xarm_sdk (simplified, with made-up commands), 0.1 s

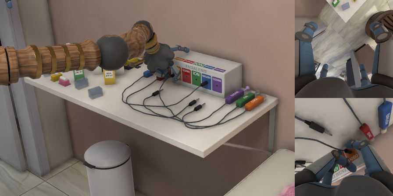R 999 -161 932, 50 0 -87, 87 0 50, 84, tips 0 35 122, 22 0 178, 0 139 161, -22 0 178. L 662 543 1244, 0 0 -100, 0 -100 0, 195, tips 0 110 179, 110 0 179, 0 -110 179, -110 0 179. Base. Camera -385 -1433 1783, 62 64 -45, 69 -72 -7
right.set_servo_cartesian([998.8, -161.2, 932.1, 150.0, -0.1, 90.1])
right.set_gripper_position(367)
right.move_thumb(0.0, 34.7, 122.2)
right.move_index(21.9, 0.3, 178.0)
right.move_middle(0.0, 138.8, 161.2)
right.move_ring(-22.3, 0.0, 178.5)
left.set_servo_cartesian([662.4, 542.6, 1244.3, 180.0, 0.1, 0.0])
left.set_gripper_position(850)
left.move_thumb(0.0, 109.8, 178.8)
left.move_index(109.8, 0.0, 178.8)
left.move_middle(0.0, -109.9, 178.8)
left.move_ring(-109.8, 0.0, 178.8)
base.move(0.0, 0.0, 0.0)

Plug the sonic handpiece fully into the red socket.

right.set_servo_cartesian([994.2, -161.2, 937.0, 149.9, -0.1, 90.1])
right.set_gripper_position(368)
right.move_thumb(0.0, 34.6, 122.3)
right.move_index(21.7, 0.3, 177.6)
right.move_middle(0.0, 140.1, 160.1)
right.move_ring(-21.8, 0.3, 178.1)
left.set_servo_cartesian([662.5, 542.7, 1244.2, 180.0, 0.1, 0.0])
base.move(-0.1, 0.0, 0.0)
